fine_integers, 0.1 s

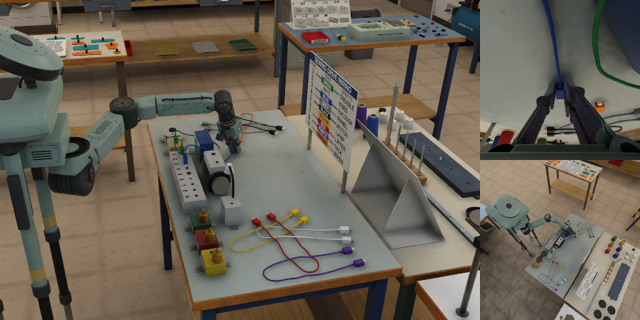R 805 404 26, 24 27 -93, -73 68 0, 14. Base. Camera 480 -1532 1060, 15 86 -49, 99 -17 1
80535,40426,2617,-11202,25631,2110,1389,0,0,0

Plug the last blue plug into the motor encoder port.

80535,40426,2817,-11201,25630,2109,786,-8,5,0
